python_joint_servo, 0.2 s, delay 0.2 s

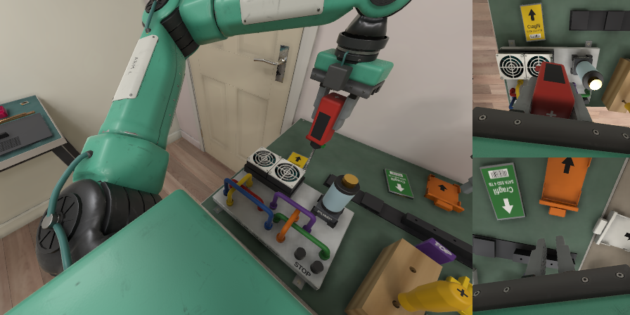R joints 102 34 -96 80 -81 92 22, 684 -207 114, 0 0 -100, 39 -92 0, 16. L joints 119 37 -90 107 118 -100 -117, 490 131 260, -1 0 -100, -16 -99 0, 42. Torso joints 479. Base. Camera 115 55 472, 51 48 -71, 68 -73 0
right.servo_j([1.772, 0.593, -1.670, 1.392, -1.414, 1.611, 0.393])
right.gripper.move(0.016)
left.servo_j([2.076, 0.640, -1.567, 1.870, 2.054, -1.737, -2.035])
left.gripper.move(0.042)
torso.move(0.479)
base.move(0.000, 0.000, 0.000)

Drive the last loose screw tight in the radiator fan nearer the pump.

right.servo_j([1.772, 0.592, -1.670, 1.391, -1.414, 1.611, 0.392])
left.servo_j([2.065, 0.644, -1.570, 1.881, 2.043, -1.728, -2.031])
left.gripper.move(0.022)
